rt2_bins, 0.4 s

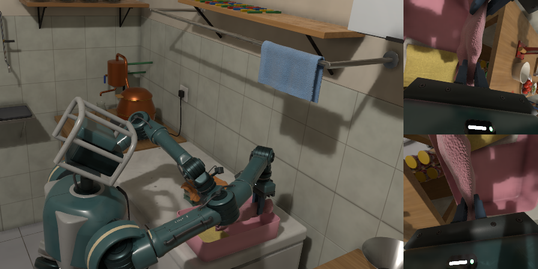R 599 -135 116, -2 -7 -100, 2 100 -7, 16. L 470 -134 128, 49 -39 -78, 0 -90 44, 16. Base. Camera -292 -1076 927, 51 77 -39, 85 -53 8

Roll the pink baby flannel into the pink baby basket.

0 128 126 120 123 128 127 222 127 126 122 126 129 128 221 128 128 128
